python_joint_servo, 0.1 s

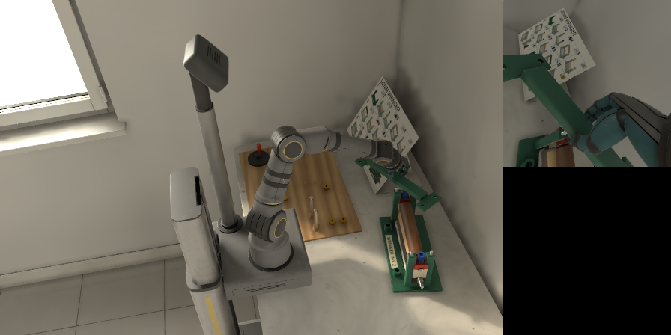R joints -46 21 -38 102 -132 -34 127, 530 159 991, -1 0 -100, 84 54 0, 30, tips 15 18 105, 17 60 105, 4 60 106. Torso joints 540. Base. Camera 13 -1085 2283, 2 74 -67, 98 -13 -12
arm.servo_j([-0.797, 0.370, -0.670, 1.775, -2.308, -0.592, 2.214])
arm.gripper.move(0.030)
arm.move_thumb(0.015, 0.018, 0.105)
arm.move_index(0.017, 0.060, 0.105)
arm.move_middle(0.004, 0.060, 0.106)
torso.move(0.540)
base.move(0.000, 0.000, 0.000)

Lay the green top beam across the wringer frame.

arm.servo_j([-0.899, 0.361, -0.892, 1.864, -2.435, -0.469, 2.557])
arm.gripper.move(0.015)
arm.move_thumb(0.016, 0.051, 0.092)
arm.move_index(0.017, 0.038, 0.098)
arm.move_middle(0.004, 0.047, 0.101)
